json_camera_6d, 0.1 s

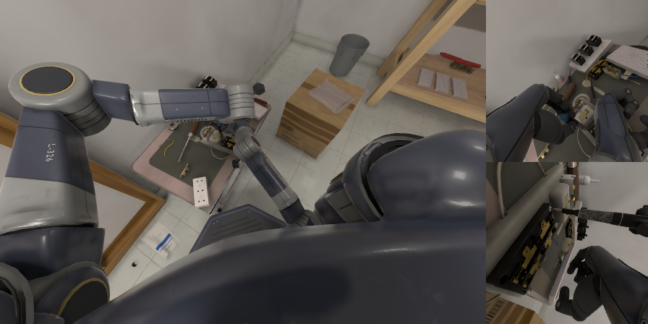R 17 -159 700, 48 -33 81, -80 -54 26, 13, tips 18 27 106, 18 67 108, 7 44 74, -10 40 66, -21 39 59. L -82 -131 588, -3 41 91, 70 66 -27, 5, tips 16 -37 124, 24 -55 125, 6 -58 125, -10 -43 56, -22 -42 51. Camera 1083, 0 -44 -90
{"right": {"position": [0.017, -0.159, 0.700], "rotation": [-0.355, 0.775, 0.524, -0.801, -0.541, 0.257], "gripper": 0.013, "thumb": [0.018, 0.027, 0.106], "index": [0.018, 0.067, 0.108], "middle": [0.007, 0.044, 0.074], "ring": [-0.010, 0.040, 0.066], "little": [-0.021, 0.039, 0.059]}, "left": {"position": [-0.082, -0.131, 0.588], "rotation": [0.713, -0.633, 0.304, 0.701, 0.659, -0.272], "gripper": 0.005, "thumb": [0.016, -0.037, 0.124], "index": [0.024, -0.055, 0.125], "middle": [0.006, -0.058, 0.125], "ring": [-0.010, -0.043, 0.056], "little": [-0.022, -0.042, 0.051]}}

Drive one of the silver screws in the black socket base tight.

{"right": {"position": [0.017, -0.159, 0.700], "rotation": [-0.354, 0.775, 0.524, -0.801, -0.541, 0.258], "gripper": 0.013, "thumb": [0.018, 0.027, 0.106], "index": [0.018, 0.067, 0.108], "middle": [0.007, 0.044, 0.074], "ring": [-0.010, 0.041, 0.066], "little": [-0.021, 0.039, 0.059]}, "left": {"position": [-0.083, -0.129, 0.589], "rotation": [0.953, -0.273, 0.130, 0.302, 0.875, -0.377], "gripper": 0.000, "thumb": [0.015, -0.052, 0.119], "index": [0.022, -0.048, 0.122], "middle": [0.006, -0.050, 0.121], "ring": [-0.011, -0.043, 0.056], "little": [-0.021, -0.041, 0.051]}}
